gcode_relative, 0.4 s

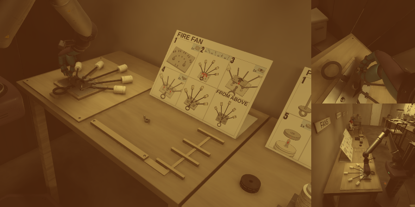R 417 68 67, -1 -1 -100, -11 99 -1, 8, tips 16 35 124, 23 58 125, 6 58 125, -10 43 56, -22 41 51. Base. Camera -189 -896 612, 67 52 -53, 65 -76 7

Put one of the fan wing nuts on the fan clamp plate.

G91 G1 X-0.3 Y-1.7 Z-7.1 A1.8 B0.3 C-7.0 S0.0
